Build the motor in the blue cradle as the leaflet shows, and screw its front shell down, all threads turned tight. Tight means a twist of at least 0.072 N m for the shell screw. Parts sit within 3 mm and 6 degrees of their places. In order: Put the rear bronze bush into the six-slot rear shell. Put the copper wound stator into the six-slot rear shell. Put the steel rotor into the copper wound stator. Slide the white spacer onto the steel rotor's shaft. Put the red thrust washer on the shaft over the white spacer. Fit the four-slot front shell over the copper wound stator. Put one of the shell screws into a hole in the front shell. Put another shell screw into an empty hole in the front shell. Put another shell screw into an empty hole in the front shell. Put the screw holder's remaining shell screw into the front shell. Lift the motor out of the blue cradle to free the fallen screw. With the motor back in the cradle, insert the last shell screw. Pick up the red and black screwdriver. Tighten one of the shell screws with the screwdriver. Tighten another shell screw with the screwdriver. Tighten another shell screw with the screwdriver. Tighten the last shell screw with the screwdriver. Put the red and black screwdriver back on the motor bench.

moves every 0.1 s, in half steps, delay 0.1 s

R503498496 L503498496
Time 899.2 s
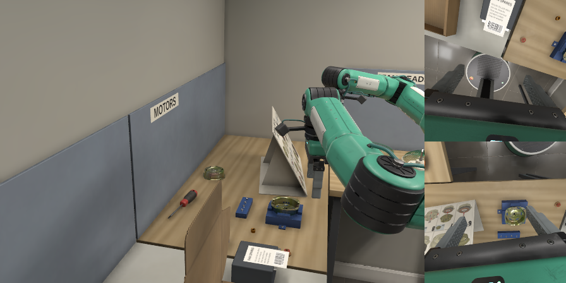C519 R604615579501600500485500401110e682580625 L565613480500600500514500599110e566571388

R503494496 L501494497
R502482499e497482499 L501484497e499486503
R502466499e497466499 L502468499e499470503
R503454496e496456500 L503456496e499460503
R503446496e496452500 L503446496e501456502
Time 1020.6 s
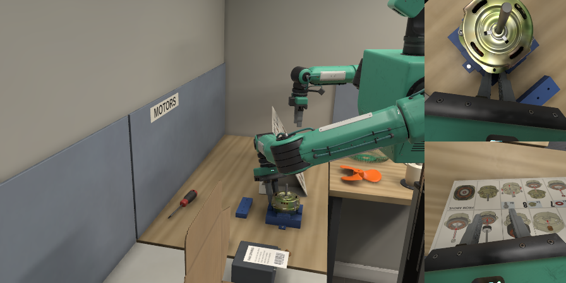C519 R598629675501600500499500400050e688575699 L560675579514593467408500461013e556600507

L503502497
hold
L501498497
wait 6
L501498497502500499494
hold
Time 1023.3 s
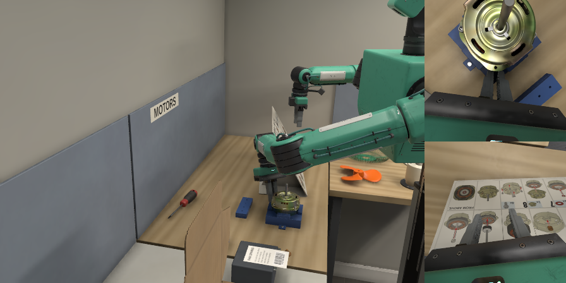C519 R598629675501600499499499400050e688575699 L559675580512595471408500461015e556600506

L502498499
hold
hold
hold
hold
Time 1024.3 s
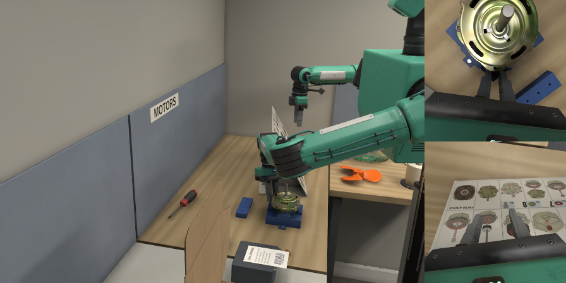C519 R598627674501600500499500400050e687575699 L559674581509597479408500461014e555600501

R478440463500514500540e448496521 L500424500
R464452444500528500531e423486528 L494420487503502501500
R453470431500542500500 L485430473507506502500
R445484419500548500500 L470448444512510505500
R441492412500548500500 L458464421516514505500
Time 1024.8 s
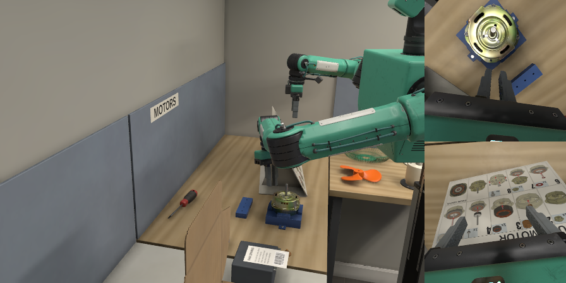C519 R590614663500600500478500402110e671572705 L557657579507598482407500463014e551591497

R440494408500548500500 L453472410521516506500
R440492410500548500500 L455476409521516506504
R443492411498548501500 L460478406514512504500
R447494412498548501500 L465482404507508502500
R457494409498550501500e373458471 L469486401503506501500
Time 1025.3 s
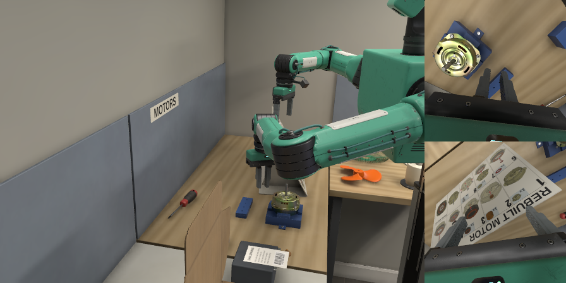C519 R571612637501600500434500425110e628557707 L543649554500600498403500476018e552584460

R465494404500548500500 L471490396500504500500
R479492400501548502500 L473490393499504498500
R492494396501548502500 L473490395499504498500
R502494394498548501500e394466437 L472490398500504500500
R506494393498548501500 L472490398500504500500
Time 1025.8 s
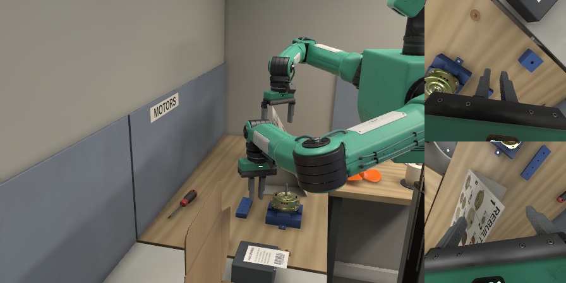C519 R564611613500600501410501457110e601549697 L536647528501600499402500480018e558581439

R508492393498550501500 L473490395500504500500
R510494392500550500500 L474490397498504501500
R509496395500548500500e409472405 L477490413498504501500
R508502399498546501500e422474405 L483492434
R507516416498544501500 L491496465500502500500
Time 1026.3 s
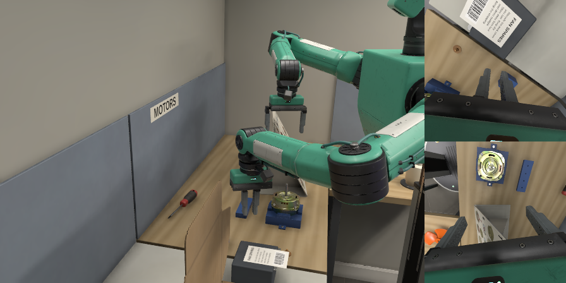C519 R566610583501600500400501502110e574541674 L528644502500600499401500484018e570577420

R507532435500538500500
R506548458500522500500 L503498503
R505560475
R503572489
R501582497e484548490
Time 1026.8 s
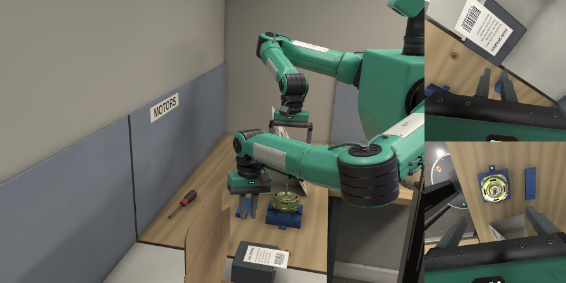C519 R567621567501600501404501528110e561543656 L527644497500600499401500485018e572576418

R502586499e487550492
R503584501e489552493
R503572501e492548494
R503554501e495538497
R503530501e497518497
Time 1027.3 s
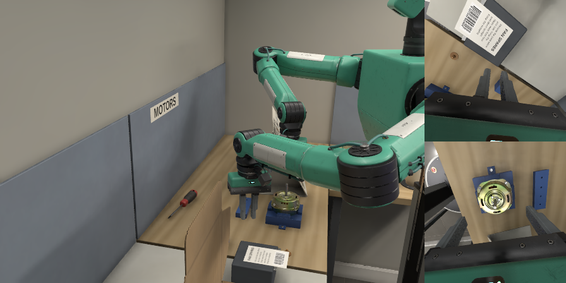C519 R567643566501600500404501528110e557557653 L527644497500600499401500485018e572576418

Re499506498
hold
hold
hold
hold
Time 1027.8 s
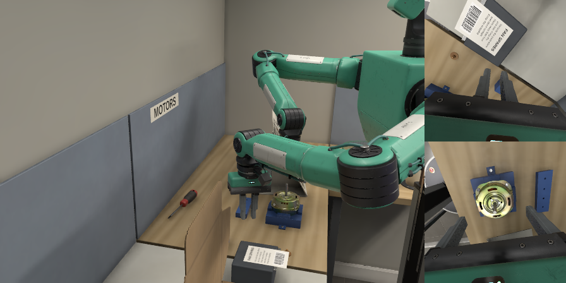C519 R567647566501600500404500528110e557559653 L527644497500600499401500485018e572577418

hold
L501498504
hold
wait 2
R503516501
R503536501
